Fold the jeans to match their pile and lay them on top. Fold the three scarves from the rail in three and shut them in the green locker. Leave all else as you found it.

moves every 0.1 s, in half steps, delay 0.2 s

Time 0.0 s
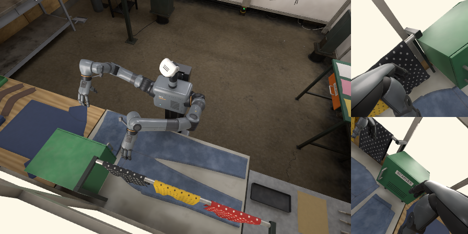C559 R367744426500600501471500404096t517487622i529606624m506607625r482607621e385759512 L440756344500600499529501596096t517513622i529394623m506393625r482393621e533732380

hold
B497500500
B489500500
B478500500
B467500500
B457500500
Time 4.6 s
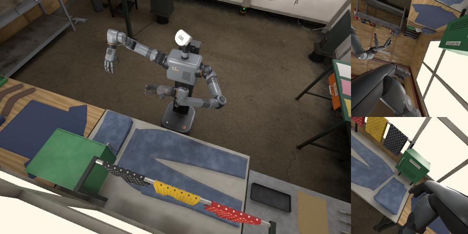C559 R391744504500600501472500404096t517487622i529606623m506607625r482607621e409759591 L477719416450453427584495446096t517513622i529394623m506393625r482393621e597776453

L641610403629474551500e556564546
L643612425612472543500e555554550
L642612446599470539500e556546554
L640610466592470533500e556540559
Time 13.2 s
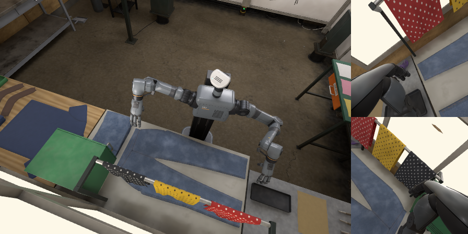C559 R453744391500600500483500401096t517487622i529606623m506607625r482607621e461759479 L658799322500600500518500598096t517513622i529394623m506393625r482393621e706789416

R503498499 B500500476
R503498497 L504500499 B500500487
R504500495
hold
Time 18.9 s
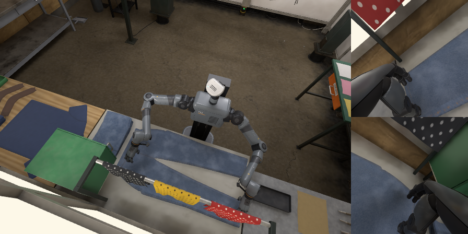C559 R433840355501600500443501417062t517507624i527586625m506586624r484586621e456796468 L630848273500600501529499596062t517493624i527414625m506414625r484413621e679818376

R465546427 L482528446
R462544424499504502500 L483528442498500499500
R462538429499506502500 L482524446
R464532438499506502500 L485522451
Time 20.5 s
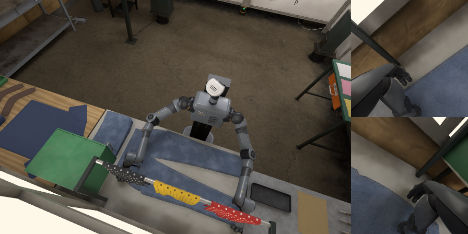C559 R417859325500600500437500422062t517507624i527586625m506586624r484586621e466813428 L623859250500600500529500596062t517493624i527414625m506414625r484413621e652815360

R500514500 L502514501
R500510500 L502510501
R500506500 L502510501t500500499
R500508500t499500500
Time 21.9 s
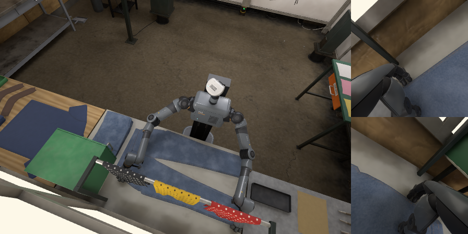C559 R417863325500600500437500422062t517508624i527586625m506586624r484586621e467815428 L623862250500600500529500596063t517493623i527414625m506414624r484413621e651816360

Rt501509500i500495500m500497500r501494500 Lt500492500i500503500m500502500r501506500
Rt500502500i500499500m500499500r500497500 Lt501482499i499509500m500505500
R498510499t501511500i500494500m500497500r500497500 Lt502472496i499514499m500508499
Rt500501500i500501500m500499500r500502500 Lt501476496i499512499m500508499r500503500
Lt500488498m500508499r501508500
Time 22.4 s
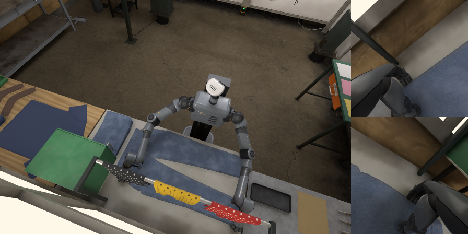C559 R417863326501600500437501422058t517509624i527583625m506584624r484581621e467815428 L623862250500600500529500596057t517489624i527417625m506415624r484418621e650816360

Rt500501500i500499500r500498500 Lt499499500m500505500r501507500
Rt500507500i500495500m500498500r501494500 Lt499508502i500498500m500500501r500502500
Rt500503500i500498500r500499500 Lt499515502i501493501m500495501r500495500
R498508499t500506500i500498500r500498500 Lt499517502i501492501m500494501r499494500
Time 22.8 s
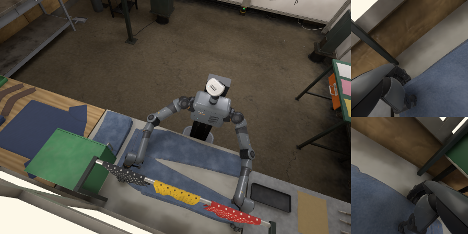C559 R417863325501600500437501422058t517509624i527583625m506583624r484582621e467815428 L623863250500600500529500596027t518469621i526428624m506425623r485425621e651816360

Rt501514499i500495499m500496499r500497500 Lt499517501i501494500
R498510499t501516499i500493500 Lt499515501r500498500
Rm500496500 Lt499512501i500499500
Rt500510499i500497500m500497500r500496500 Lt499509500
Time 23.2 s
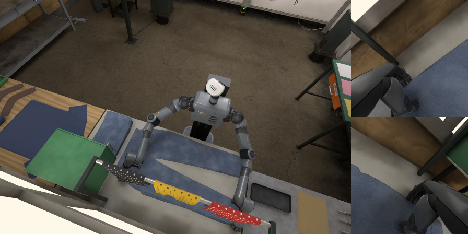C559 R417863325501600500437501422055t517509624i527580625m506581625r485579621e467815428 L623862250500600500529500596043t518480623i526421625m506420625r484420621e651816360

Ri500498499m500497500r500495500 Lt500496500i500501500m500501500r500505500
Rt500505500i500499500m500497500r500495500 Lt500485499i500506499m500503499r501506500
R496508499t500503500 Lt501474497i499511499m500506499
Rt500502500r500498500 Lt502467493i499515498m500508498
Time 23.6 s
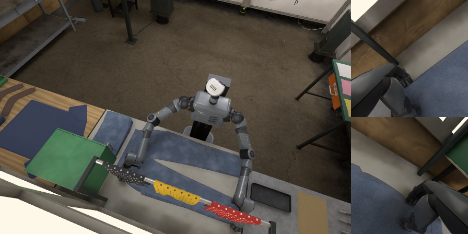C559 R418863326501600500437501422041t517518623i526573624m506577624r485573621e466815428 L623862250500600500529500596056t517491623i527419625m506419625r484420621e650816360

R497510497 Lt503467490i499517497m500511498r500503500
Rt499501500i500501500m500501500r500502500 Lt501481495m500509499r501506500
R498510499i500503500r500505500 L501508498t499498500i500505499r501508500
Rt500501500r499506500 L500508500t499508504i500500501m500503501r501508500
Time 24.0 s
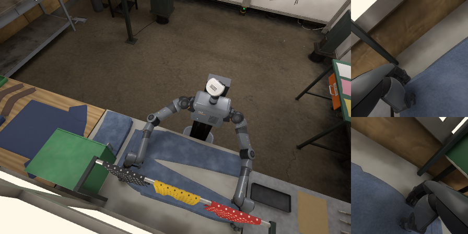C559 R417863325500600500437500422041t517517623i526573625m506575624r485570621e467815428 L623863250500600500529500596013t519461618i525434623m506428623r485425621e651816360

Lt498510504i500499501r501507500
Rt500502500 L500510500t499510504i500498501m500500501
Li500497501m500500501r500503500
Lt499508503
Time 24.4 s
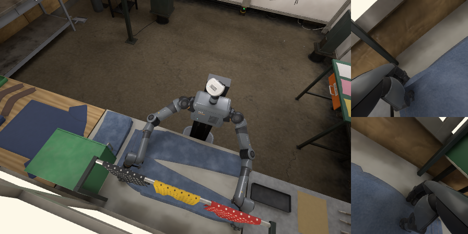C559 R417863325500600500437500422043t517516623i526576625m506576624r485576621e467815428 L623863250500600500529500596007t519459619i525438623m506434623r486434621e651816360

Rr500496500 Lt499509503i500498501m500499501
Rt500512499i500494500m500498500r501494500 Lt499512503i500495501m500497501r500496500
Rt501522496i499489498m500495499 Lt499516503i501493501m500494501r499491500
Rt502529493i499485497m500492499 Lt499516503i501493501m500494501r499490500
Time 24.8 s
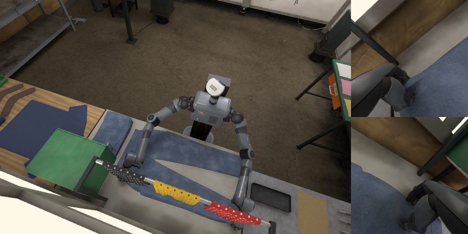C559 R417863325500600500437500422043t517517623i526576625m506576624r485575621e467815428 L623863250500600499529501596012t518463621i525435624m506434624r486437621e651816360

Rt502524494m500493499r500497500 L500514500t499516502m500495500
Rt500509498i500495499m500495500r500495500 L500514500t499515502m500498500
Rt499496502i500500501r501494500 Lt499515502
Rt499493503r501494500 Lt499514502
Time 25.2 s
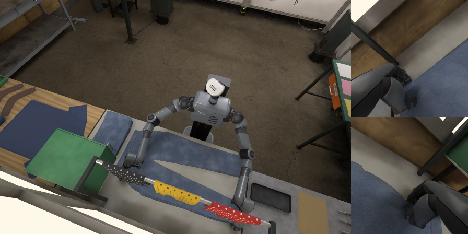C559 R417863325500600500437500422007t519541618i525562622m506568623r485569621e467815428 L623862250500600500529500596029t517473622i526428625m506427625r485427621e650816360

R500508500t499493503i500502501m500500501r500497500 L501512503t500501501i500502500m500501500r500505500
Rt499491503i500504501m500502501r500502500 Lt500492499i500505499m500502499r501507500
R500510500t499487503i501507502m500504501r499506500 Lt500498500i500502500m500501500r500503500
Rt499487502i501507501r499507500 Lt500492499i500504499m500503500r500504500
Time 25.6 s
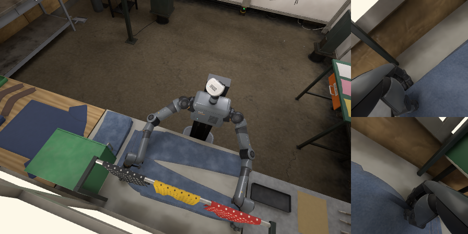C559 R417863325500600499437499422011t518537621i525563623m506566623r486564621e467815428 L623862250500600500529500596036t517480624i526428625m506427625r485429621e650816360

Rt499487502i501506501m500504501 L501512498t500500501i500499500m500501500r500497500
Rt499488502i500505501 Lt500496500i500502500r500503500
R500512500t499489502 Lt501492498i500504499m500502499
R500512500t499489501i500503500 L501512498t500493499r500504500
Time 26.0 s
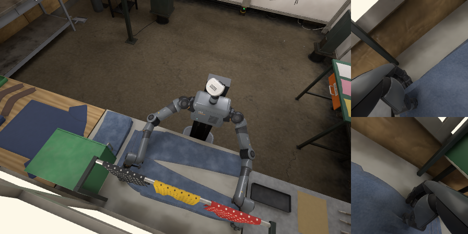C559 R417863325500600499437499422026t517528623i526570624m506570624r485571621e467815428 L623862250500600500529500596029t517476624i526431624m506430624r486432621e651816360

R500512500t500499501i500498500m500499500r500495500 Lt501490498i500506499m500503500r500503500
Rt500507499i500494499m500498499r501494500 Lt501490498i500505499m500503500
Rt501515497i499490498m500496499
Rt500501500i500498500m500498500r500501500 Lt500497500i500502500m500502500r500502500
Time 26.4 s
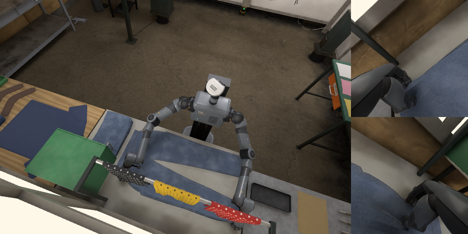C559 R417863325500600500437500422031t517524623i526571625m506571625r485569621e467815428 L623862250500600500529500596018t517469622i525436623m506432624r486436621e651816360

R498510499t500502500i500498500m500499500r500498500 L499508497t499502501i500500501r500503500
Rt501505499i500496499m500498499r500497500 Lt499504501i500499501
Rt501514496i499490497m500495498 L501510498t499502501i500501500m500501500r500503499
R500510500t501515495i499490497m500494498r500497499 Lt500502501i500501500
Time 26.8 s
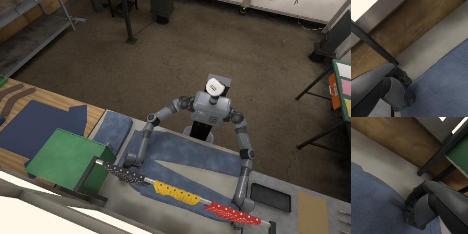C559 R417863325500600500437500422019t517532622i525566624m506569624r486567621e467815428 L623862250500600500529500596011t518464621i525439623m506434624r486437621e651816360

Rt502521491i499488496m500492498 L500510500t500497500i500504500m500502500
R498508499t502518492i499488496m500493499r500498500 Lt501490497i499507498m500504499r500501500
Rt502515494r500498500 Lt501487495i499509497m500505498
R500510500t502513495i499490497r500497500 Lt501490497i499506498m500504499r500502500
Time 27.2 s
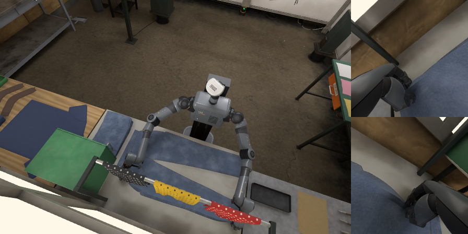C559 R417863325500600500437500422002t517542619i525559623m506563622r486562621e467815428 L623862250500600500529500596009t518464621i525440624m506436624r486440621e651816360

Rt502516493i499487496m500494498r500497500 L501510498t501486495i499509497m500505499
Rt502516494r500497500 L501510498t502485494i499511496
Rt504524488i499482493m500491497 Lt503475487i499518492m500508497r500502500
Rt504525487i498481492m500491497r500498500 Lt503476488r500502500
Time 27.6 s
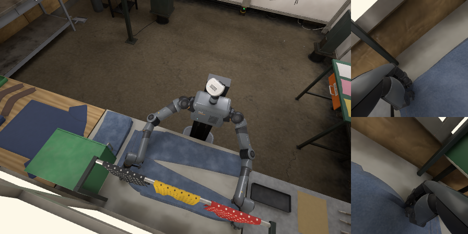C559 R417863325500600499437499422001t517543620i525559623m506562623r486559621e466815428 L623863250500600500529500596001t518458620i525442624m506440623r486442621e651816360

Rt504527485i498480491m500489496r500498500 L500512500t504474486i498520491m500507497
Ri498479491r500498500 Lt504474485i498521491m500507497r500502500
R498510499t504528485r500498500 Lt504473485i498522491r500502500
Rm500489496 Lm500507497
Rt505529484i498478490r500498500 Lm500508497r500502500
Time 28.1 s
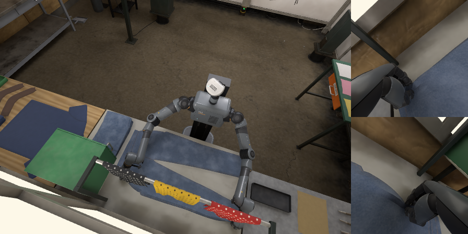C559 R417863325500600499437499422000t517543620i525559624m506561624r487557621e466815428 L623863250500600500529501596000t518456620i525441624m506443622r487444621e651816360

Rm500488495 Lt504472484i498523490
Rr500498500 Lm500508497r500502500
Lm500508497
Lt505471484i498523489
Rm500488495 Li498524489m500509496r500501500
hold
Lr500501500
Ri498477490
R500506500 L502506501t505470483r500501500
R500496500t505530483 L502496501
R499480502m500488495r500499500 L501478503
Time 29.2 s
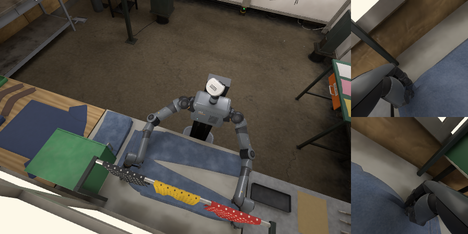C559 R417863325500600499437499422000t518543621i525559624m506560624r487555621e466815428 L623862250500600499529501596000t517456620i524442625m506444623r487448621e651816360

R501462504 L504458508i498525489m500510496r500501500
R503452509500498500500m500487495 L507446511
R504454514500496500500i498477489r500499499 L506444515
R501458515500496500500 L507446517t505469482i498525488m500510495r500501500
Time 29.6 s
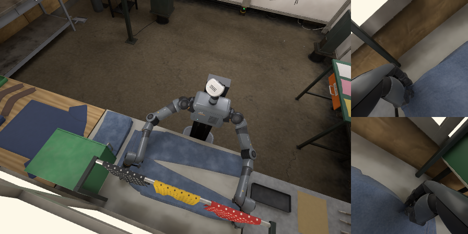C559 R418858326500600500438500422000t518543621i525558625m506560624r487554622e465814429 L623856251500600500529500596000t517456621i524442625m506444623r487448621e653816360

R501460515502496501500t505531482r500499500 L507446517
R503460518500496500500r500499500 L510446520i498525488
R504462520500496500500m500487494 L511448525
R505464523500494500500 L510450527
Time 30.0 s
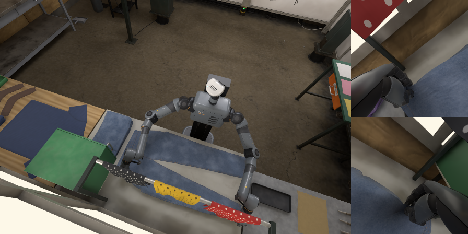C559 R418849329500600500440500420000t518542621i525558625m506560625r487553621e463811433 L624845255500600500529500596000t517456621i524443625m506444624r487449621e659814361

R505464523 L510452527
R505470525503496499500i498476489 L511458529
R505472525503494499500 L513462532
R506472527500494500500 L514462534
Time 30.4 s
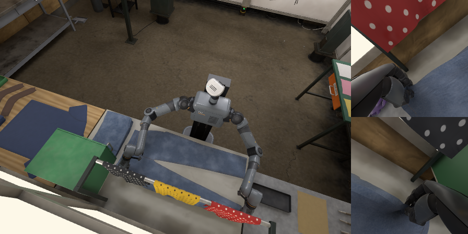C559 R420841333500600500443500418000t518542621i525558625m506560625r487553621e460808438 L626834261500600500529500596000t517456621i524443625m506444624r487450621e665812363

R506474527500494500500t505532482 L515466537
R506476532500494500500r500499500 L516466541e535492520
R506476532500494500500e489478539 L515468543e537488523
R508478534500492500500 L517470545
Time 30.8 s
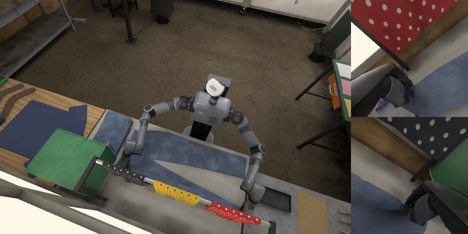C559 R422836339500600501447501415000t518542621i524558625m506559625r487553621e458806444 L629827268500600500529500596000t517456621i524443625m506444624r487450621e671811367

R509478537500492500500m500487494 L518472548
R507482536500494500500t505532482 L518476548
R506486532500496500500 L515480543
R505490525500496500500 L514486534
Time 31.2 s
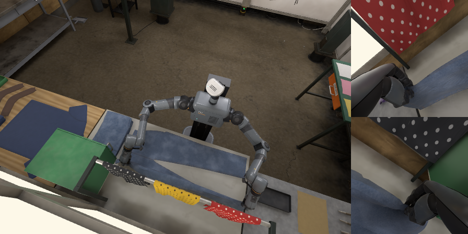C559 R424831346500600501451501413000t518542621i524558625m506559625r487552621e456801453 L632821278500600500529500596000t517456621i524443625m506444624r487450621e679810373

R503492518i498475489r500499500 L511490525
R502494513500498500500 L508494515
Rt505533481i498475488 L504496508
Ri498475488m500487494
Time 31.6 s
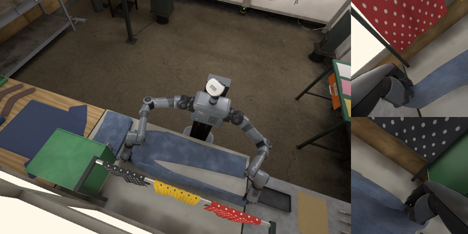C559 R425830351500600501453500412000t518543621i525558625m506559625r487552621e456798459 L634819285500600500529500596000t517456621i524443625m506444624r487450621e685809378

hold
R497500501 L503498499
hold
Rt505534481
hold
